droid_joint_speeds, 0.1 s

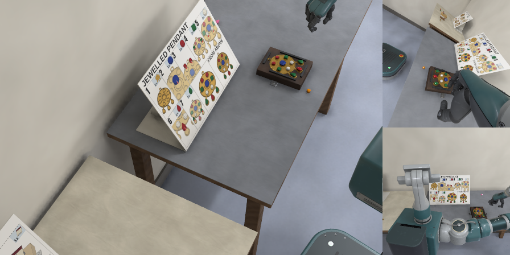R joints 102 72 -103 66 130 -88 -85, 504 -438 151, -1 0 -100, 20 98 0, 21, tips 17 22 106, 17 72 107, 6 44 74, -10 41 66, -21 39 60. Torso joints 620. Base. Camera -24 870 1471, 38 -44 -81, -78 -62 -3

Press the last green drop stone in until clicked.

done
